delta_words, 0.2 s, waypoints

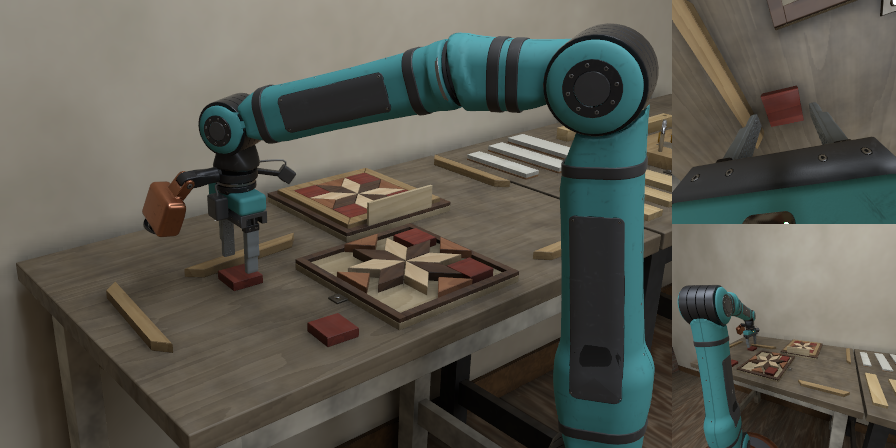R -157 570 1241, 0 100 0, 57 0 -82, 68. Base. Camera 615, 0 38 92, 100 0 0

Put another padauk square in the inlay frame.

R down 22 B500500500
